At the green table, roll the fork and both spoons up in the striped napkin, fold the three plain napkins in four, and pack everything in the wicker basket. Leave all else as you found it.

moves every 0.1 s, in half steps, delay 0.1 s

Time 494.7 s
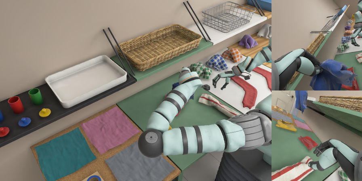C542 R610731512471594481406476524028t513519605i518559605m503560606e703651509 L547677463499590543502543410000t513468604i517456604m504457604e505664363

L492448498504486500500
L492446498503486499500
L491444499502486501500
L491444499502486501500
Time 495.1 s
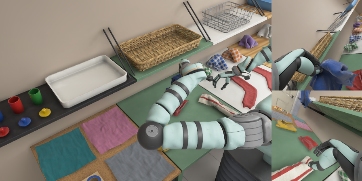C542 R610731512471594481406476524028t513519605i518559605m503560606e703651509 L545665463494589545511545412000t513468604i517456604m504457604e505657365

L491446499502486501500
L491446499503486502500
L493446500503486502500
L492446502503486499500
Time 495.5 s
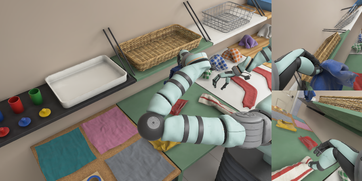C542 R610731512471594481406476524028t513519605i518559605m503560606e703651509 L542652463488588545521547414000t513468604i517456604m504457604e505647370

L491448504503486499500
L493452505503486502500
L494458503503488502500
L497474501502492501500
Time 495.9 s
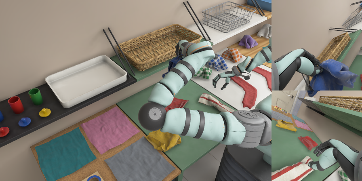C542 R610731512471594481406476524028t513519605i518559605m503560606e703651509 L540642465483587545530549418000t513468604i517456604m504457604e507641374

L498488499
hold
hold
L497482501502494501500
